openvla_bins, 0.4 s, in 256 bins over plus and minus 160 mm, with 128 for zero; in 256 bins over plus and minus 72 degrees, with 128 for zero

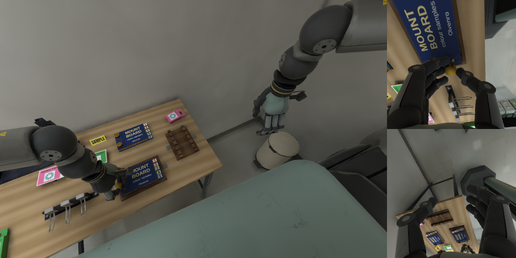R 245 -25 536, 0 57 82, 20 81 -56, 60, tips 0 -39 145, 23 38 146, 0 38 146, -23 38 146. L -288 216 557, -1 57 82, 14 82 -56, 20, tips 0 18 144, 23 -13 145, 0 -20 147, -23 -13 145. Base. Head -22 55. Camera 655, 0 -57 -82

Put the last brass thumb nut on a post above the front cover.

128 128 128 128 128 128 122 128 128 128 128 128 128 128 128 128 128 128 128 135 136 137 128 128 128 11 128 128 128 128 128 128 128 128 128 128 128 128 128 128 128 128 128
